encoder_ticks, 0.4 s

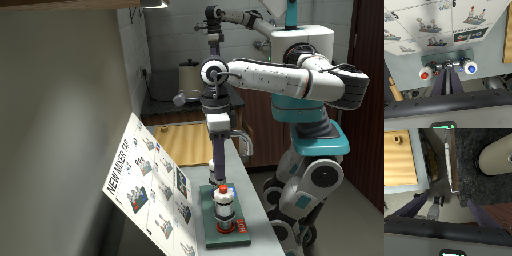R joints 121 53 -98 109 -66 101 -123, 400 -240 1070, 0 0 -100, 0 -100 0, 128. L joints 93 103 -80 95 90 -103 5, 288 609 971, 0 0 -100, 23 -97 0, 16. Torso joints 338. Base. Camera 188 1274 1367, 22 -90 -37, -98 -20 -9
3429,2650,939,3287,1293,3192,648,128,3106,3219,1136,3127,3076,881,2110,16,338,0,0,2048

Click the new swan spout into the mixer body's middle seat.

3429,2650,938,3287,1293,3192,648,128,3103,3221,1131,3128,3077,890,2110,7,338,0,0,2048
